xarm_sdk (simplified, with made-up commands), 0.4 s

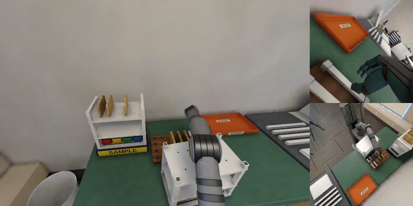R 581 -224 849, 0 1 -100, -1 -100 -1, 25, tips 13 20 105, 17 58 106, 3 58 105. Base. Camera 30 148 1439, 85 -10 -52, -12 -99 0
arm.set_servo_cartesian([581.4, -224.4, 848.9, -179.2, -0.2, -0.4])
arm.set_gripper_position(267)
arm.move_thumb(12.5, 20.2, 104.7)
arm.move_index(17.4, 58.0, 105.8)
arm.move_middle(3.0, 58.1, 105.2)
base.move(0.0, 0.0, 0.0)

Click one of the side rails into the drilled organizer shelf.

arm.set_servo_cartesian([582.7, -223.1, 847.1, -179.9, 0.1, 0.0])
arm.set_gripper_position(268)
arm.move_thumb(12.7, 20.1, 104.7)
base.move(0.1, -0.3, 0.0)
